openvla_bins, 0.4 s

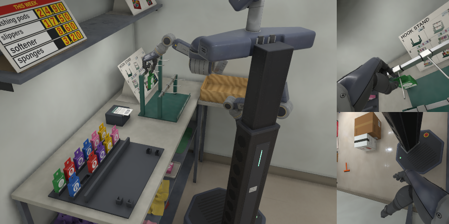R 527 108 1723, 86 25 44, -21 97 -15, 96, tips 15 -12 123, 21 106 124, 4 106 125, -13 107 122, -28 104 102. L -115 -251 1690, -4 84 54, 98 15 -14, 4, tips 15 -33 124, 16 -60 125, 6 -43 73, -10 -41 64, -22 -39 57. Base. Camera 944, 1 -86 -51

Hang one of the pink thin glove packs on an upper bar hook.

128 128 128 128 128 128 255 128 128 128 128 128 128 128 128 128 128 128 128 128 128 128 128 119 122 128 128 128 11 128 128 128 128 128 128 128 127 129 128 129 130 128 128 129 128 128 128
